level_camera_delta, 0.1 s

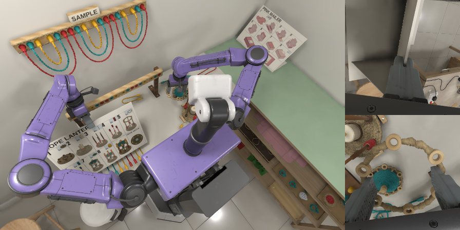R 103 898 610, -1 100 0, -98 0 -21, 82. L -294 788 327, 26 89 -37, 51 -45 -73, 3. Base. Camera 1096, 8 89 44, 100 -9 0

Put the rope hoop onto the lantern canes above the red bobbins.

R535493558500513499505 L547500546499500500498 B500500500
